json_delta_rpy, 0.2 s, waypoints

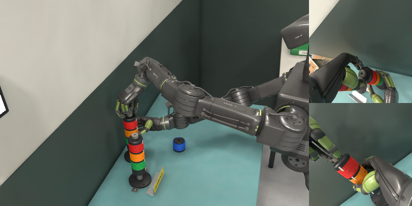R 664 218 937, 34 92 -20, 94 -34 0, 50, tips 15 14 124, 21 78 125, 4 80 126, -12 79 122, -28 88 110. L 666 221 1040, 0 0 -100, -56 -83 0, 34, tips 15 -22 124, 24 -71 125, 7 -71 125, -10 -41 66, -21 -39 59. Base. Camera -76 1110 1798, 48 -70 -53, -85 -53 -6

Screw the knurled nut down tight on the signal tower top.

{"right": {"position": {"x": 0.2, "y": -0.6, "z": 0.0}, "rotation": {"roll": 0.1, "pitch": 0.1, "yaw": 0.0}, "grip": 0.36, "thumb": {"thumb_x": 1.4, "thumb_y": 40.2, "thumb_z": -12.1}, "index": {"index_x": -0.7, "index_y": -21.4, "index_z": -4.9}, "middle": {"middle_x": 0.6, "middle_y": -13.6, "middle_z": -3.2}, "ring": {"ring_x": 0.2, "ring_y": -6.3, "ring_z": -0.6}, "little": {"little_x": 0.0, "little_y": 0.5, "little_z": -0.2}}, "left": {"position": {"x": -1.9, "y": -2.4, "z": -0.7}, "rotation": {"roll": 0.1, "pitch": 0.3, "yaw": 13.2}, "grip": 0.36, "thumb": {"thumb_x": -0.1, "thumb_y": -0.1, "thumb_z": 0.0}, "index": {"index_x": 0.0, "index_y": -0.1, "index_z": 0.0}, "middle": {"middle_x": 0.0, "middle_y": -0.1, "middle_z": 0.0}, "ring": {"ring_x": 0.0, "ring_y": 0.0, "ring_z": -0.3}, "little": {"little_x": 0.3, "little_y": 0.0, "little_z": 0.0}}}
